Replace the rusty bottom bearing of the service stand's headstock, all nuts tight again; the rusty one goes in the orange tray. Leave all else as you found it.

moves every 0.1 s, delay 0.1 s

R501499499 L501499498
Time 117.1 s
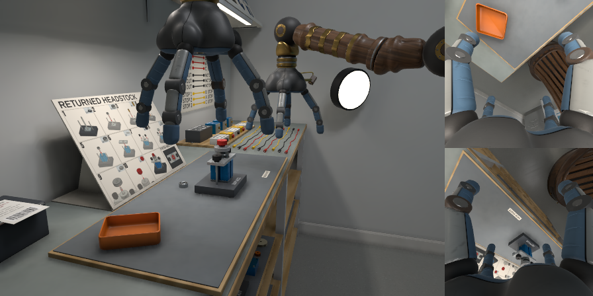C513 R547539490500600500470500404195t500390679i609500679m500609679r391500679e621487418 L491518377500600500530500596195t500610679i610500679m500390679r390500679e595455373

R499498497500512500500t500506500i494500500m500494500r506500500 L500495493
R497496495500530500500t500512500i489500500m500489500r511500500 L499489486
R496495494501541500500t500511500i489500500m500489500r511500500 L498483477
R497495494501543500500t500508500i489500500m500489500r511500500 L496477469
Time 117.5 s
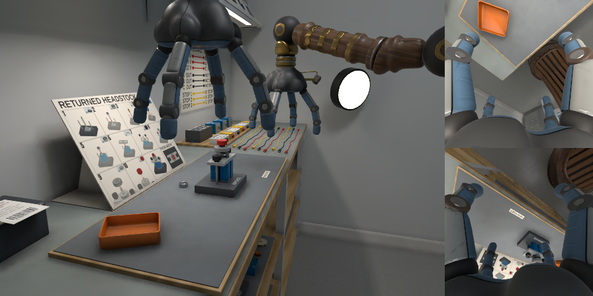C513 R547538490500600500450500413186t500397679i603500679m500603679r397500679e620487418 L490516375500600500530500595195t500610679i610500679m500390679r390500679e594455373

R497495493500543500500t500505500i489500500m500489500r511500500 L496473463e487490509
R496494493500543501500t500505500i489500500m500489500r511500500 L496471461e485475523
R496495494500543501500t500506500i489500500m500489500r511500500 L495471461e481465529
R496496494499544500500t500507500i489500500m500489500r511500500 L495472462e477461529
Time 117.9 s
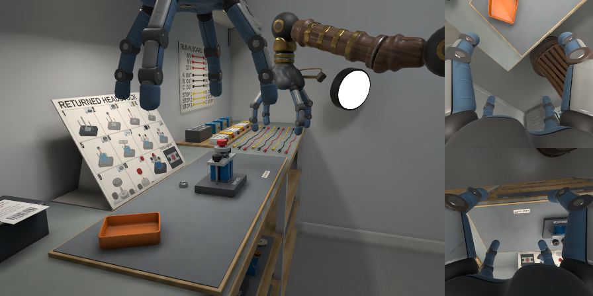C513 R544536487500600501404500471159t500408679i587500679m500587679r413500679e620487418 L488503358500600501530499595195t500610679i610500679m500390679r390500679e590450377

R496495494499544500500t500508500i489500500m500489500r511500500 L496473463e475465523
R496495493500544500500t500509500i489500500m500489500r511500500 L496476467e476469517
R496494493500544500500t500509500i489500500m500489500r511500500 L497479472e478474512
R496494493500545500500t500509500i488500500m500488500r512500500 L498484479e483482508
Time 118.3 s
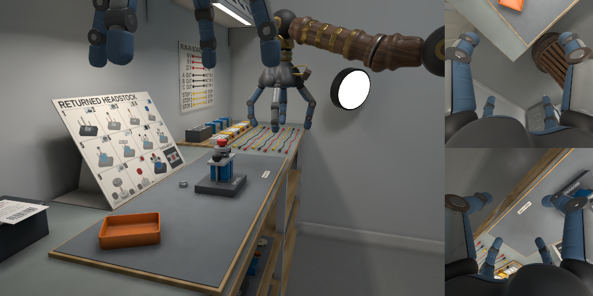C513 R542535485500600500408500538135t500419679i573500679m500573679r427500679e619487418 L486492343500600501530499595195t500610679i610500679m500390679r390500679e580435387

R496495493500545500500t500509500i488500500m500488500r512500500 L499489485e488487505
R496495493500545500500t500509500i488500500m500488500r512500500 L500493491e492491503
R496495494500546501500t500511500i487500500m500487500r513500500 Le496495502
R497495494500546501500t500512500i487500500m500487500r513500500
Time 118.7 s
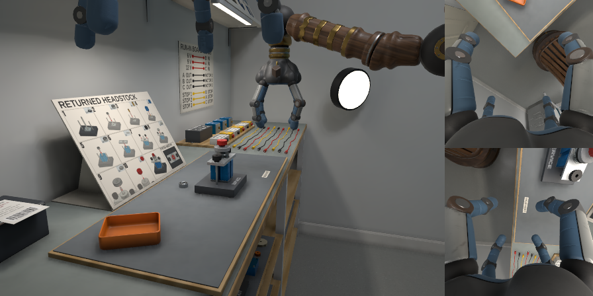C513 R540533483501600500447500585112t500429679i560500679m500560679r440500679e618486418 L485488338500600500530500595195t500610679i610500679m500390679r390500679e575429390

R497495493500545500500t500512500i487500500m500487500r513500500
R496495493500545500500t500513500i487500500m500487500r513500500
R496495493500546500500t500513499i487500499m500487499r513500499
R496495493500546500500t500513499i487500499m500487499r513500499
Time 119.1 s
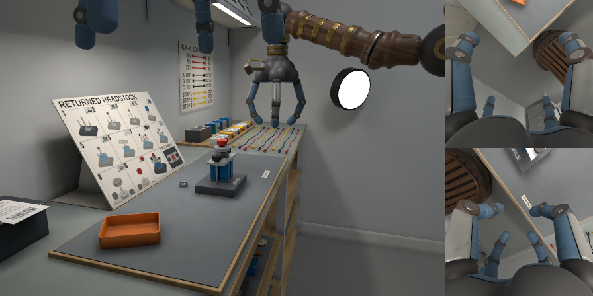C513 R538531480500600500524500597076t500447679i542500679m500542679r458500679e618486417 L485488338500600500530500595195t500610679i610500679m500390679r390500679e575428390

R496495493500545501500t500513500i487500500m500487500r513500500
R496495493500545501500t500511500i495500500m500495500r505500500
R496495493500546500500t500512500i495500500m500495500r505500500
R497495494500541500500t500501500i497500499m500497499r503500499
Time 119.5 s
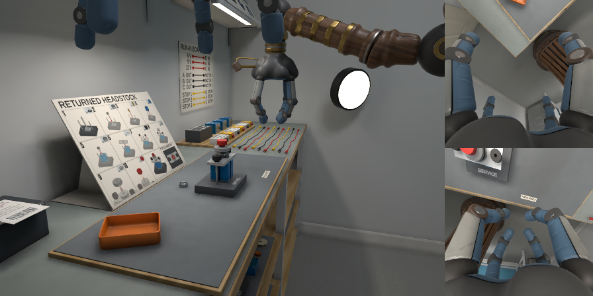C513 R536529478500600500576500566049t500462679i530500679m500530679r470500679e617486417 L485488338500600500530500595195t500610679i610500679m500390679r390500679e575429390

R498496496500524500500t500510495i480500491m500481491r520500491
Rt500503500i499500500m500499500r501500500
hold
Rt500500502
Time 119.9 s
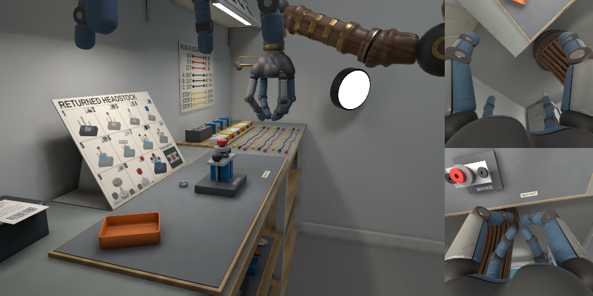C513 R535528476500600500595500531029t500471676i519500675m500519675r481500675e616486417 L485488338500600500530500595195t500610679i610500679m500390679r390500679e575429390

R501499499t500506497i492500496m500492496r508500496
Rt500518490i474500485m500474485r526500485
R501499498t500502500i497500499m500497499r503500499 L501499497
R502498498t500504499i495500498m500495498r505500498
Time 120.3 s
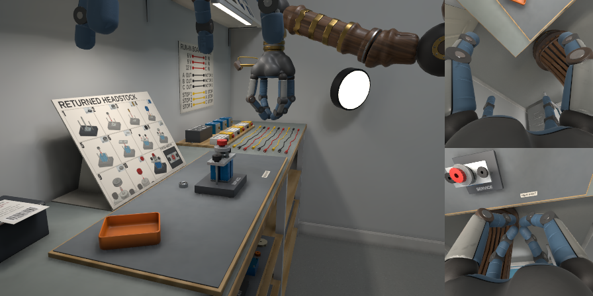C513 R535528476500600500595500532010t500482672i511500670m500511671r489500670e616486417 L485488338500600500530500595195t500610679i610500679m500390679r390500679e575429390

Rt500491506i516501508m500516508r484501508
hold
L501500498
hold
